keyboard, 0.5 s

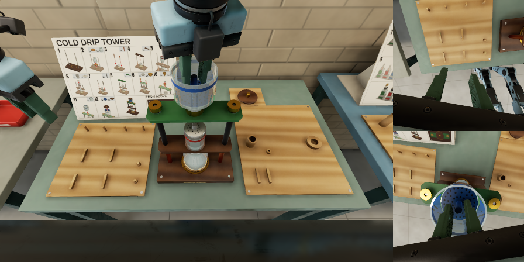R -4 208 265, -7 98 16, 94 1 35, 21. L -322 279 239, 0 100 1, 94 0 -33, 39. Base. Head 0 55. Camera 573, 0 82 57, 100 0 0

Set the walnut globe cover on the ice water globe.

R> d21 r52 w27 i1 e2
